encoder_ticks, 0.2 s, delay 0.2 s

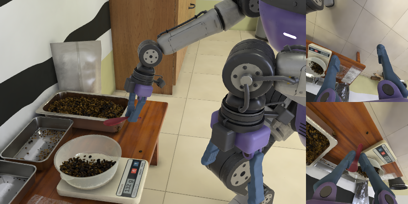R joints -13 3 22 77 14 -49 -18, 313 -416 131, 30 -5 -95, 16 99 0, 10. L joints 17 6 -56 84 18 -89 54, 353 26 258, 0 0 -100, 0 100 0, 100. Torso joints 167. Camera 674 275 636, -46 -73 -51, -84 54 -1
1896,2085,2297,2922,2213,1496,1842,10,2245,2121,1413,3004,2250,1037,2659,100,167

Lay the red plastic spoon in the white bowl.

2007,2053,2268,2857,2124,1510,1902,7,2245,2121,1413,3004,2250,1037,2659,100,167
